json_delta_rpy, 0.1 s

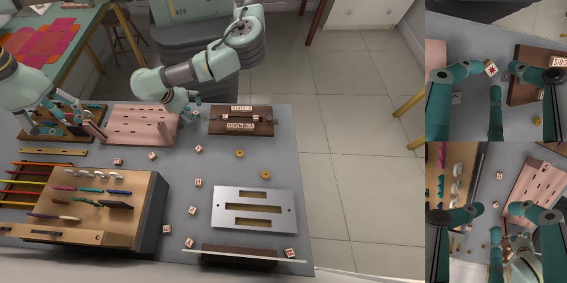R 480 -361 281, 0 0 -100, -90 43 0, 38, tips 0 -27 146, 24 13 147, -23 13 147. L 327 -70 50, -22 45 -87, -38 78 50, 38, tips 0 27 146, 23 -14 147, -23 -14 146. Base. Camera 812 -42 640, -49 3 -87, 18 98 -7

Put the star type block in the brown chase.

{"left": {"position": {"x": -1.3, "y": 2.9, "z": -5.5}}}
